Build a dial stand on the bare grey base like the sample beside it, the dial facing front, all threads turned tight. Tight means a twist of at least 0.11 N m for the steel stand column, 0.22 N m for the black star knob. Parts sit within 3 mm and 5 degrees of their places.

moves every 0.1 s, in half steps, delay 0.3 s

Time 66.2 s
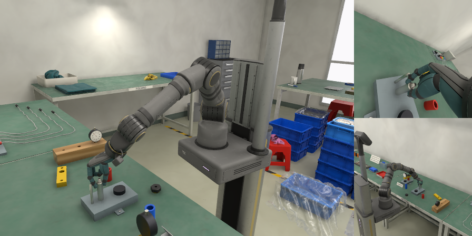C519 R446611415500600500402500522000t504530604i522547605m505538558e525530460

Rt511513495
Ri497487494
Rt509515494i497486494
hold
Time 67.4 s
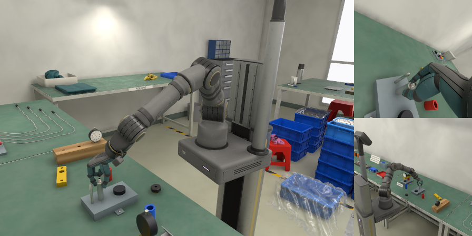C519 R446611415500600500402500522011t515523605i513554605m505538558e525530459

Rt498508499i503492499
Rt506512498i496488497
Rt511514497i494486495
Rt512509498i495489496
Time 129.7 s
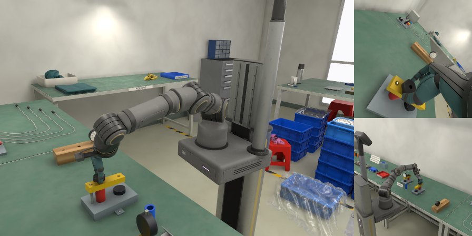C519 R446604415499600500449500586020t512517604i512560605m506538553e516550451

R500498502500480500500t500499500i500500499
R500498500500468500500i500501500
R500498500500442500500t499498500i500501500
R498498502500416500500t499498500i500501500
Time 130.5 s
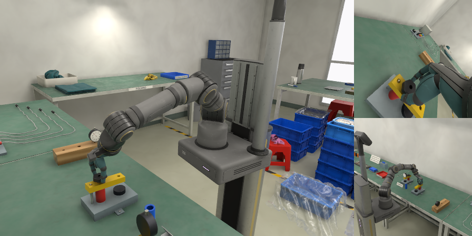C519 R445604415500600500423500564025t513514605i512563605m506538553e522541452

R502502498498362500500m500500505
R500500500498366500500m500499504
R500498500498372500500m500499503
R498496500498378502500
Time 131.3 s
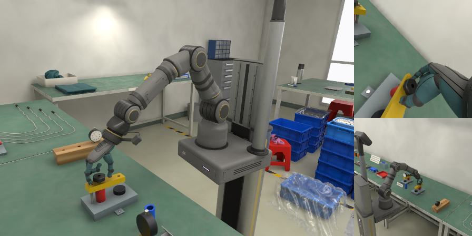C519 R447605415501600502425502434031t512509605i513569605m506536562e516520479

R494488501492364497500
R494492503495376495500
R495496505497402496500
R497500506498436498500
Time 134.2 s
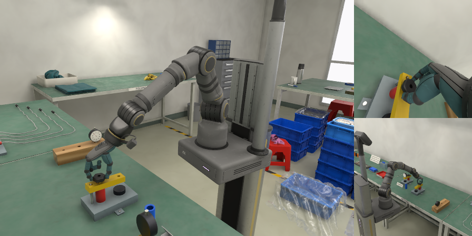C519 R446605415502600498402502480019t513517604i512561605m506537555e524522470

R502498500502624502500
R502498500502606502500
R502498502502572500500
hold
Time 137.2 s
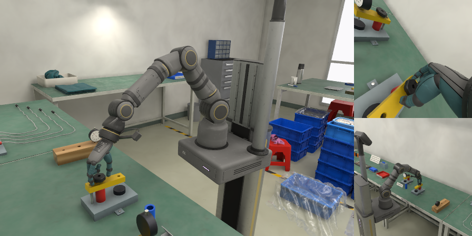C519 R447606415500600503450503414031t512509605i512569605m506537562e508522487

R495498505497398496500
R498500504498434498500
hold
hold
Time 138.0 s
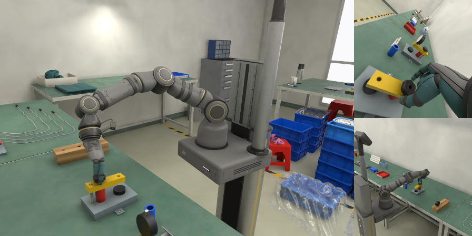C519 R446604415500600500540500408031t512509605i513569605m506537562e486543493

R498498500500508500500t500505500i500495500
R498498500500514500500
R498498500500518500500t500505500i500495500
R500500502500526500500t500504500i500495500
R500498502500538500500t500499500i500495500e513472524
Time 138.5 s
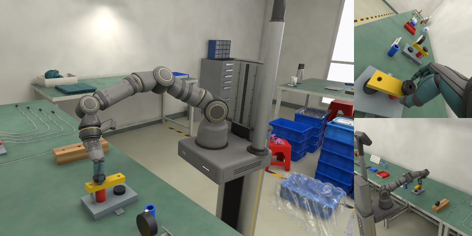C519 R446604415500600500539500408029t513511605i513567605m506537562e487543493

R500500500500562500500i500495500
R500500500500586500500t501504499i500497499
R498500502500610500500t501512498i501491498m500500498
R498502502500624500500t502518497i502486497m500500497
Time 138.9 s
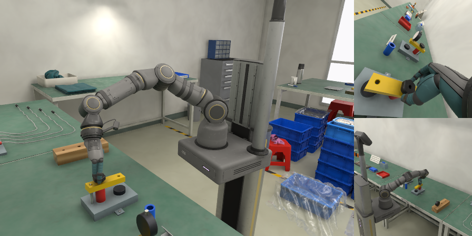C519 R446604415500600500527500404023t512514605i513562605m506537562e488540495

R498500502500626500500t502517497i502485496
R498500502498622502500t502517497i501484496m500500497
R498500504498616502500i501484496
R499498504498614502500t503516497m500500497
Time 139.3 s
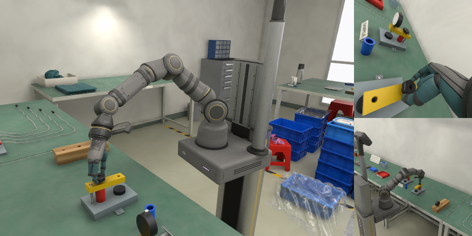C519 R446605415501600501476501403021t512515604i513560605m506537560e497529496

R498498504500614502500
R498498502500620502500
R498498502502628502500m500500498
R498496502504636502500
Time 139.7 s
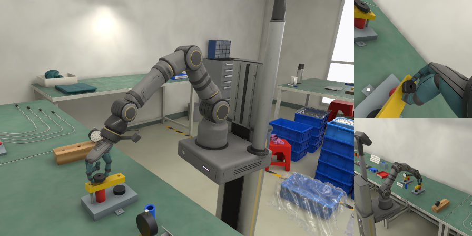C519 R446605415501600500423501436020t512516604i512561605m506537557e514520482

R500496502504640502500
R500498502504640502500t500515497m500501498
R502498502502638502500t500511498i502488497
R502498502502624502500t499507499i501493499
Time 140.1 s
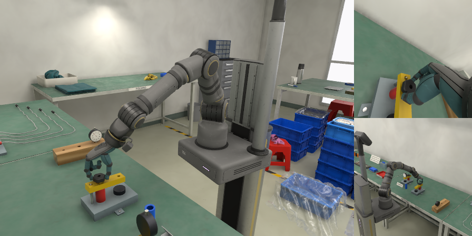C519 R446604415502600499400502497020t513516604i513561605m506537555e525525466

R502498502502606502500t500509498i501491498
R504500502502572500500t501511498i501490498
Rt502508499i501493499
Rt502507499
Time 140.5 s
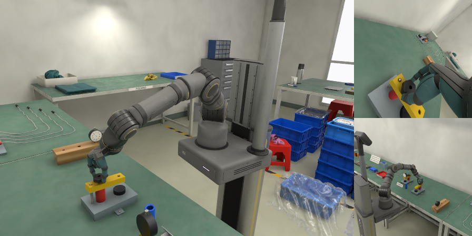C519 R445604415500600499425500566021t512515605i513560605m506538553e523540453

hold
Ri500492498m500500501
Rt500509499i500490498
R500498500500498500500t500504499i500495499m499500500
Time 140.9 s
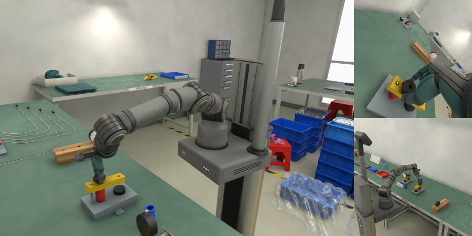C519 R446604416499600500449500586022t512515604i514561606m506538553e516550451

R502498500500494500500t499500500i501500500m500500499
R502498500500486500500t500499500i501501500
R502498502500476500500t500498500i500502500
R498498502498456500500t500497500i500502500
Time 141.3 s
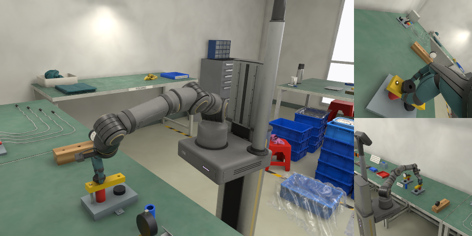C519 R446604416500600500449500586022t513515604i513561605m505538553e516550451

R498498502498428500500t500497500i500502500
R498498502500400500500t500496500i500505500m500499504
R500498500500378500500i499504500m500500505
R500500500500366500500i499503500m500500506
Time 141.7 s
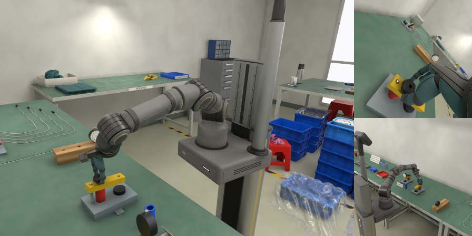C519 R446604415500600500440500580025t513513604i514564606m506538552e519546451

R502500500500360500500m500500505
R502502500500360500500m500500504
R502500500498364500500m500499503
R500500500498370500500
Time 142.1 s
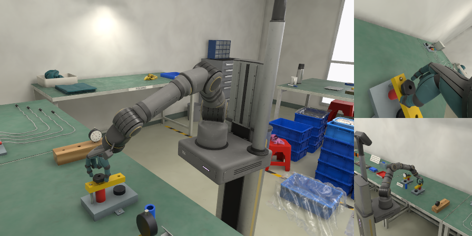C519 R446604415500600500406500534030t513510604i513568606m506537557e527531458

R498496500498378502500
R496494499498382502500
R498494498498378500500
R496494499496370499500
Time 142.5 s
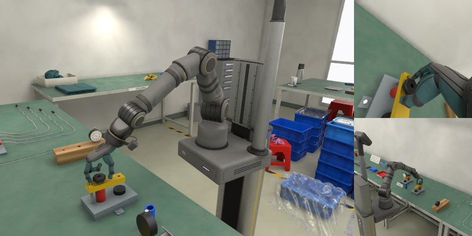C519 R446605415501600501408502461030t513510604i513568606m506536562e521521473

R496490499494364497500
R494488501492360497500
R494490501494368497500
R496494503496382498500
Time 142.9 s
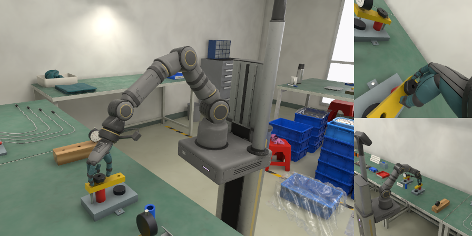C519 R447606415500600503451503413031t513510604i513569606m506536562e505523489

R497500506496414498500
R499500506498450498500
hold
R500500502
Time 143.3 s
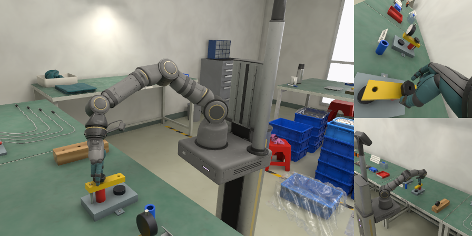C519 R446604415499600501520501402031t513510604i513569606m506536562e489538496

hold
hold
R500500500500504500500t500504500i500496500
R500500500500508500500t500505500i500495500
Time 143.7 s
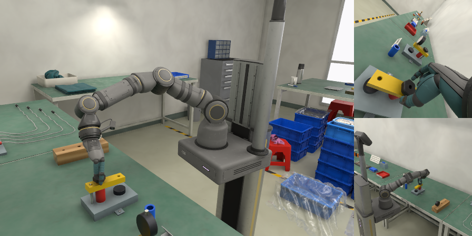C519 R446604415500600500541500409031t513510604i513569606m506536562e486544493

R498500500500512500500t500505500i500495500
R498500500500518500500t500504500i500494500
R498498500500526500500t500499500i500494500
R500498500500538500500t500499500i500494500
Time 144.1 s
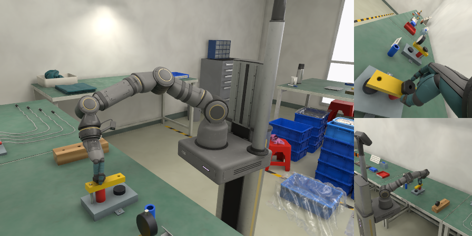C519 R446604415500600500539500408025t513513604i513565606m506536562e486544493

R500498502500562500500t500504500i500496499
R500500502500588500500t501511499i501491498m500500498
R500502502502612500500t502517497i502485496m500500497
R500502502502626500500t502517497i502484496
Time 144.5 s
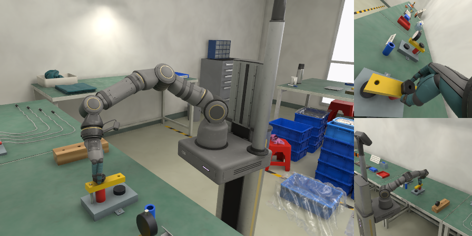C519 R446604415500600500525500403023t512512604i513560606m506536562e488541495

R500502502500628500500t503517496i502482495m500500497
R499500504500624502500
R499500504498618502500i502483495m500500497
R500500502498616502500t504516497
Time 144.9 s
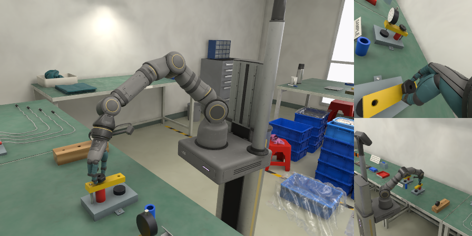C519 R446605415501600502468502405020t511516604i513559605m506536559e497529495

R500498502500616502500
R500498502500622502500t503515497m500500498
R500498502502630502500
R500498502502636502500
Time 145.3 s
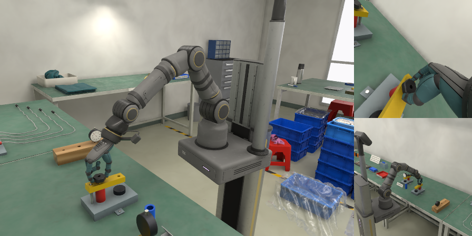C519 R446605415501600500418501443019t512517604i513560605m506536556e514520481

R500498500504640502500m500501498
R500498500504640502500
R502498500504638502500
R502498500502624502500
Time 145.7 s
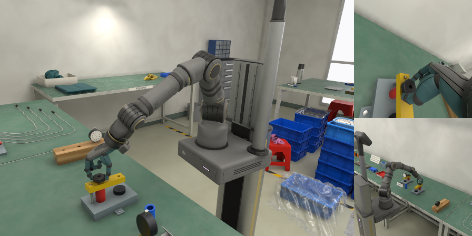C519 R446605416502600499400502508020t513516604i513560605m506536554e526525465

R504498501502604500500
R502500500500570500500
hold
R502498500
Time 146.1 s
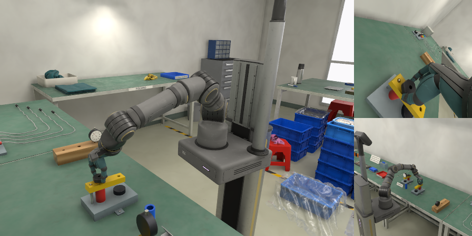C519 R445605416500600499431500572020t512516604i513559605m506537553e523540452

R502498500
hold
Ri502484496
R502498500500496498500t501508499i501492499
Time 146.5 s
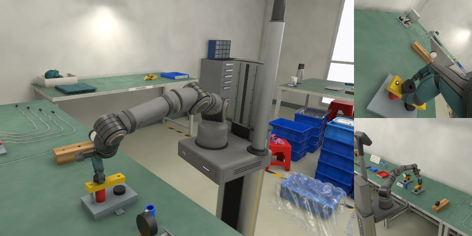C519 R446605416499600499449500586020t512516604i513559605m506537553e517550450

R502498500500492498500t499500500i499500500
R500498500500484498500t500499500i500501500
R500500500500476500500t500498500
R500498500500452500500t500497500i500501500
R500498500500426500500t500496500i500502500
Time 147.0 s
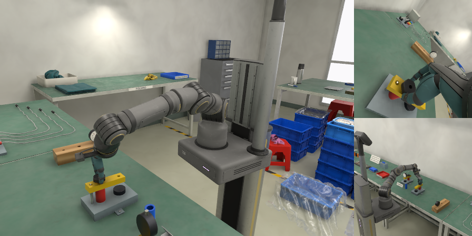C519 R446605416500600499448500586021t512516604i513561606m506537553e517549450

R498498500500398500500t500496500i500506500m500499504
R498500502500378500500i500507499m500499506
R500500502500366500500i500504500m500499506
R502500500500360500500i500501500m500500505
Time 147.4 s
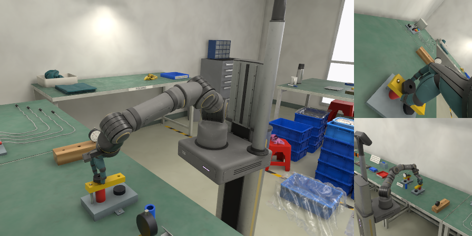C519 R446605415500600500432500573025t512513604i513564606m506537553e522543451

R502500500500362500500m500500504
R502500500498366500500
R500500500498372500500
R498498500498378502500
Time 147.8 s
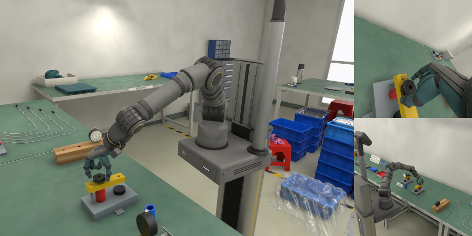C519 R446605415501600500401501514030t512510604i513569605m506536559e527528461

R496496499498382502500
R498494498496378501500
R498494498496370499500i501499500e373556613
R496490499496362498500
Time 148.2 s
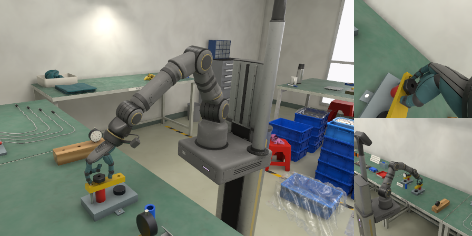C519 R446606415502600502416502447030t512510604i512569605m506536562e518521477

R494488501494362497500
R494490503494372497500
R496496503496388498500
R498500504498422498500
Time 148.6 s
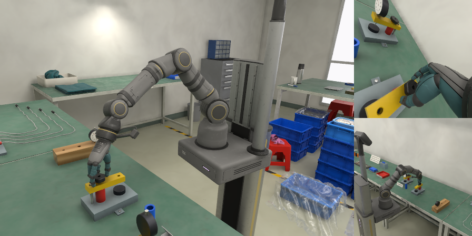C519 R447606415500600503468502405030t512510604i513569605m506536562e500526493

R499502504
hold
hold
hold
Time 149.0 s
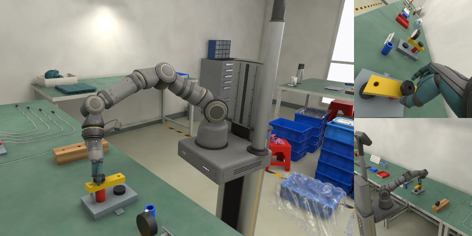C519 R446604415500600501530501405030t512510604i513569605m506536562e488541495

R500500500500500500500
Rt501505500i500495500
R500498500498504500500
R500498502498510500500t500505500i499495500
R500498502498516500500t500504500i500495500
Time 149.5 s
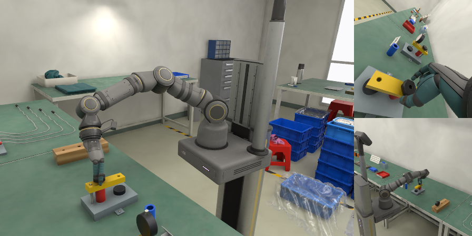C519 R446605415500600501537501407030t512510604i513568605m506536562e487543494

R498498502500522500500t500499500i500495500
R500500500500530500500i500497500
R500500500500546500500t501506499i501495499
R498500500500570500500t501513498i501489497m500500498
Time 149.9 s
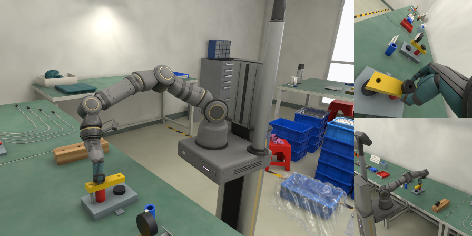C519 R446605415500600500532500405023t512514605i513562605m506536562e487542495

R498500502500596500500t501510499i501492498m500500497
R500500502502616500500t501510499i500491498
R500500502502626502500t502510499m500500497
R500500502500624502500t502511498i501490498m500500497
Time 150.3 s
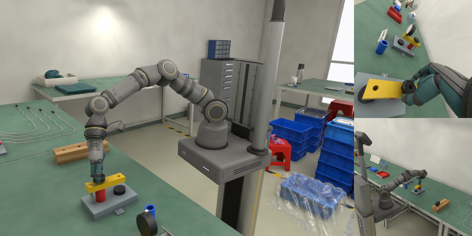C519 R446605415500600500506500400021t512515604i513560605m506536561e490537497

R498500504498618502500t503512498i502488498
R498498504498612502500t503513498i502486497m500500497
R498498502498610502500t503514497i502484496
R498498502500614502500t503515497i502482495m500500498
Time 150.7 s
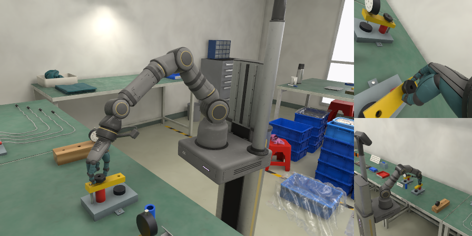C519 R446605415500600502445501417020t511516604i513561605m506536557e504524490

R498498502502622502500m500501498
R498496502502630502500i502484496
R500496502504636502500
R500496502504638502500
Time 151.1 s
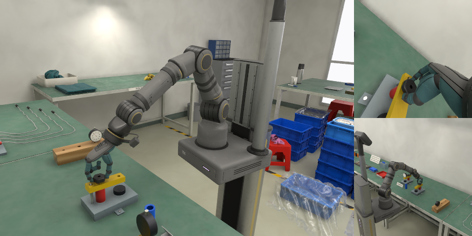C519 R446605415502600499407501463019t512517604i513561605m506536554e520521475

R500498500504638502500
R502498500502632502500
R502498500502618502500
R502498502502592500500
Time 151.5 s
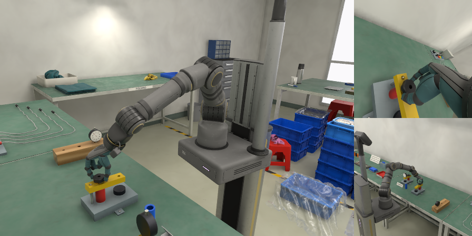C519 R446605415501600500406501533020t513516604i514560605m506537553e527530459

R502498502500558500500
hold
hold
hold
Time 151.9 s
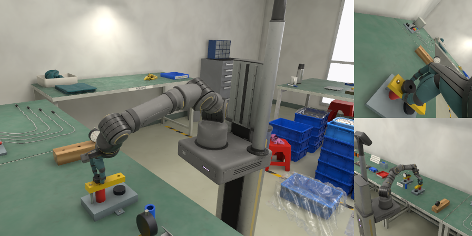C519 R446605415500600500442499582020t511516604i514560605m506537553e520546451

hold
R502498500500496500500t503512498i500487497
R502498500500492500500t501505499i500495499
R502498500500482500500t500499500i500501500
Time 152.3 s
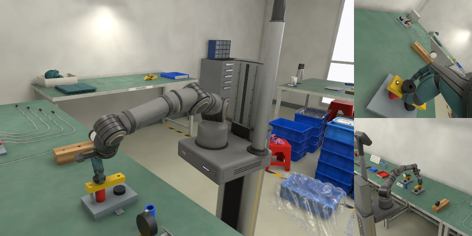C519 R446605416500600500449500586020t512516604i514560605m506537553e517550450

R500498502500468500500i501501500
R500498502500442500500t499498500i500501500
R498498502500414500500t499497500i500501500
R498498500500388500500t499495500i500504500m500500501
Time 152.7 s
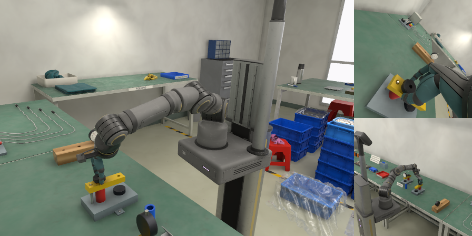C519 R446605415500600500444500583022t513515604i513563605m506537553e518549450

R500500500500372500500t500496500m500499505
R502500500500364500500i500504500m500500505
R502500500500360500500m500500505
R502500500500362500500i499501500m500500505
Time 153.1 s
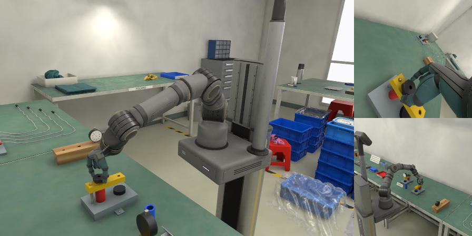C519 R445605415500600500414500550028t512511604i514566605m506537554e525538453

R500500500498366500500
R500500500498374500500
R498496500498380502500
R496494499498382502500
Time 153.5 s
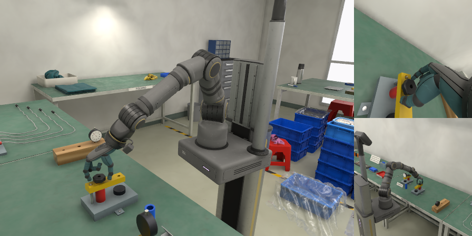C519 R446605415501600501402501479030t512510604i513568605m506536561e526524466

R498494498498376500500
R498494498496368499500i501499500
R496490499494362497500
R494490501494364497500
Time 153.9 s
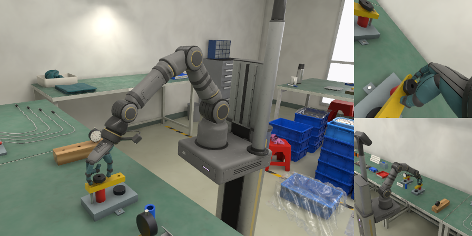C519 R447606415500600502436502423031t512510604i512569605m506536562e512521483

R494492503494376497500
R495498505496400498500
R499500506498436498500
R499502504
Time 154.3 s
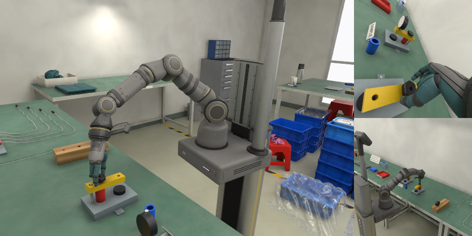C519 R447605414499600501503501400030t512510604i513568605m506536562e494531496

hold
hold
hold
R502500502500504500500t501502500i500498500
